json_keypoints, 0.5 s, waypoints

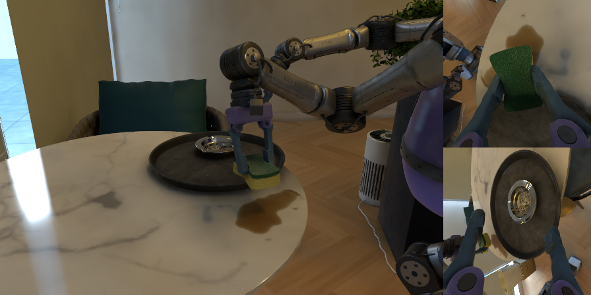R 563 192 870, 14 78 -61, -11 -60 -79, 100. L 348 451 840, -31 16 -94, 45 89 0, 41. Camera -67 1045 1175, 60 -70 -38, -76 -65 -1
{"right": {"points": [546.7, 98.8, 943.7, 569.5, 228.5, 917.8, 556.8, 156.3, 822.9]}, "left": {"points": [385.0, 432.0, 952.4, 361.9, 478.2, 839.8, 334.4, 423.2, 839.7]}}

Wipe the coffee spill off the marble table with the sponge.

{"right": {"points": [546.8, 99.0, 943.7, 569.6, 228.6, 917.8, 556.8, 156.3, 822.9]}, "left": {"points": [398.8, 457.1, 950.2, 395.3, 508.0, 837.6, 349.3, 469.5, 837.6]}}
